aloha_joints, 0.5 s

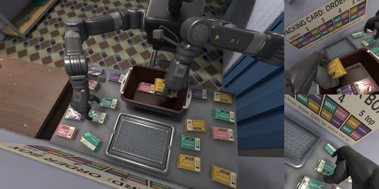R joints 122 46 -88 84 81 -73 43, 671 -243 116, -4 10 -99, 100 -2 -4, 46, tips 15 5 124, 15 88 126, 6 44 74, -10 40 66, -22 39 59. L joints 137 30 -84 102 90 -88 83, 525 42 210, -7 -20 -98, -99 -8 9, 35, tips 15 -12 124, 15 -79 125, 6 -45 62, -10 -42 56, -22 -42 51. Torso joints 104. Base. Camera 782 39 666, -40 -15 -90, -27 96 -4
[2.389, 0.524, -1.468, 1.783, 1.569, -1.540, 1.443, 0.36, 0.015, -0.012, 0.124, 0.015, -0.079, 0.125, 0.006, -0.045, 0.062, -0.010, -0.042, 0.056, -0.022, -0.042, 0.051, 2.133, 0.800, -1.545, 1.458, 1.405, -1.277, 0.743, 0.48, 0.015, 0.005, 0.124, 0.015, 0.088, 0.126, 0.006, 0.044, 0.074, -0.010, 0.040, 0.066, -0.022, 0.039, 0.059, 0.104, 0.000, 0.000, 0.000]

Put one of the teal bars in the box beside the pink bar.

[2.405, 0.480, -1.535, 1.870, 1.462, -1.587, 1.389, 0.20, 0.017, -0.040, 0.119, 0.018, -0.053, 0.119, 0.007, -0.044, 0.063, -0.011, -0.042, 0.057, -0.022, -0.042, 0.051, 2.082, 0.820, -1.617, 1.481, 1.297, -1.171, 0.700, 0.48, 0.015, 0.005, 0.124, 0.015, 0.089, 0.126, 0.006, 0.044, 0.073, -0.010, 0.040, 0.066, -0.022, 0.039, 0.060, 0.103, 0.000, 0.000, 0.000]
